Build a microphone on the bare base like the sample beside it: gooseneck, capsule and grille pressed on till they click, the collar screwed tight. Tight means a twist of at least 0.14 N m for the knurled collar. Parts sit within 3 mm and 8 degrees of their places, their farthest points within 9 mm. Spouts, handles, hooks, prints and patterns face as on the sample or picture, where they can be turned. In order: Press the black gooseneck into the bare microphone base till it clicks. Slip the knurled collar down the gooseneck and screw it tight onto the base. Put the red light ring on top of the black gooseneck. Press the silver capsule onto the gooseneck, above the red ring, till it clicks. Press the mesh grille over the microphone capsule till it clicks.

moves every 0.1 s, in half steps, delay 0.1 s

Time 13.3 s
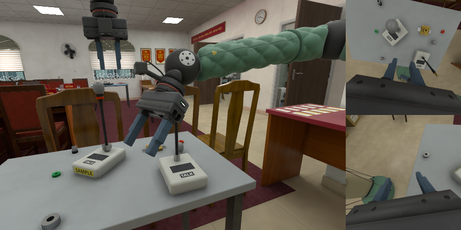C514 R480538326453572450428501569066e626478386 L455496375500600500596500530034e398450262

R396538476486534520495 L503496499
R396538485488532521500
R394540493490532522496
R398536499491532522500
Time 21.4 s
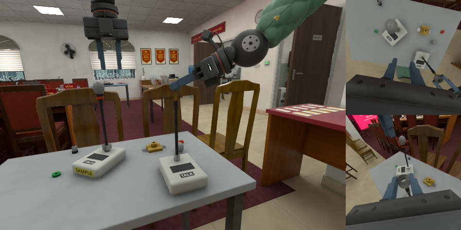C514 R500511372412542520522501598031e641403339 L456496376500600500596500530034e399450263

R504528497e481524531
R503528499e489532537
R503530499e496540545
R503532499e494540544
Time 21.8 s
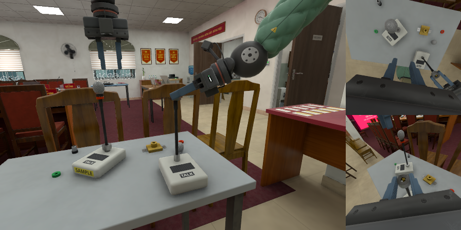C514 R500517371412542520522501598031e638405343 L456496375500600500596500530034e399451263

R503536499e487538540
R502554496e484554555
R502568496e494578573
R504582497e501598585
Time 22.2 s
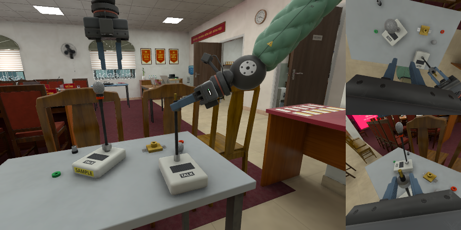C514 R500528371412542520522501598031e637416354 L456496375500600500596500530034e399450263

R504586500e507608586
R503586499e506614583
R502586496e511620579
R502576496e515620570
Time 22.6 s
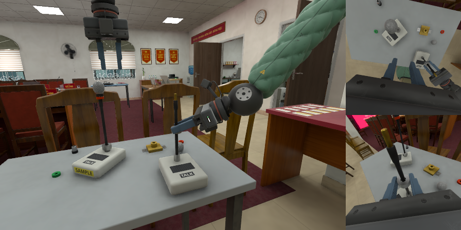C514 R500544372412542520522501598031e638431366 L456496376500600500596500530034e399450263

R503566499e520614559
R503548499e513586542
R504528497e502552523
R502514496e496530513
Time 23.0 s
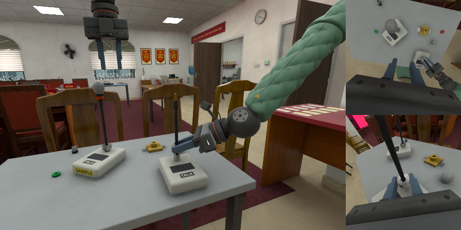C514 R500559372412542520522501598031e641451376 L456496376500600500596500530034e399450263

R502512496e495526511
R503512499e501532512
R503510499e505536513
R504508497500500500500e501532512
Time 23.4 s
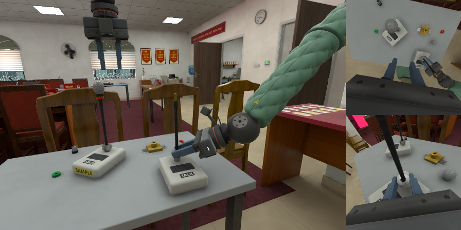C514 R500562372411542520522500597031e641454378 L456496375500600500596500530034e399451263

Re501518507
hold
hold
R502498496500514500500e480506504
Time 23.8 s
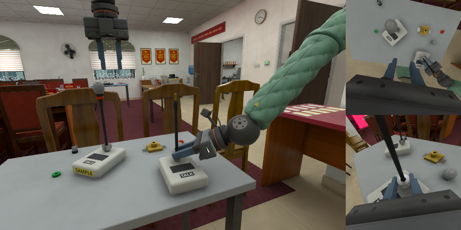C514 R500563372411542520523500597031e642457379 L456496375500600500596500530034e399451263

R502498496500530500500e466506506
R499498497500546500500e454524513
R499498497498558499500e449550522
R501498498498564499500
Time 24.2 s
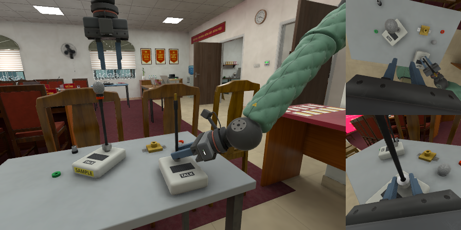C514 R500563372420542542546500589031e634460381 L456496375500600500596500530034e399450263

R501498498498566499500
R501498498499566502500
R501498498499566502500
R504498497499568502500
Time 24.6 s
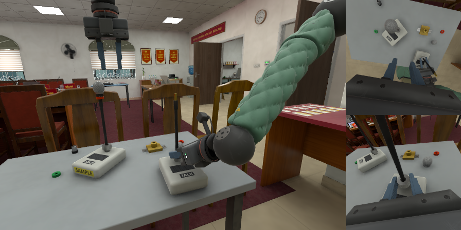C514 R501563373444542571578500562031e619462381 L456496375500600500596500530034e399450263

R504498497499566502500
R504498495499552502500e417522488
R503498495499536502500
R503498495499520502500
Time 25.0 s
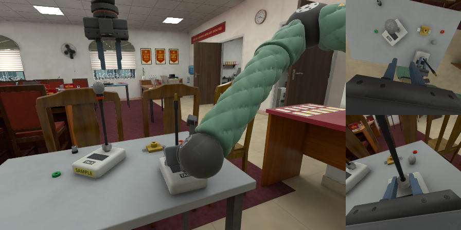C514 R502563373481542589598499521031e600468380 L456496376500600500596500530034e399450263

R503498495499508502500
hold
hold
R500498496499484502515
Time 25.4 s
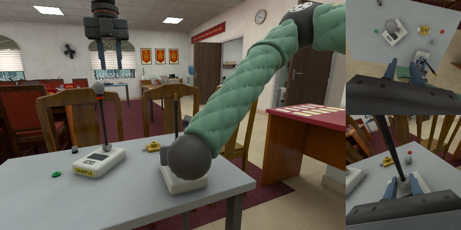C514 R502563373489542590599500512031e596469379 L456496375500600500596500530034e399450263

R500500496499468502500
R501498498499448502500
R500496500499432502500e595464506
R498496499500426500500
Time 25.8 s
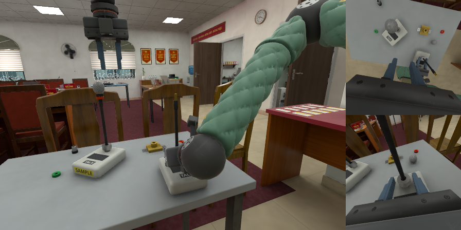C514 R502564373470542586595500533046e603465380 L456496375500600500596500530034e399450263

R497496496500422500500
R497496496500422500500
R498494495499422502500
R498496495499422502500
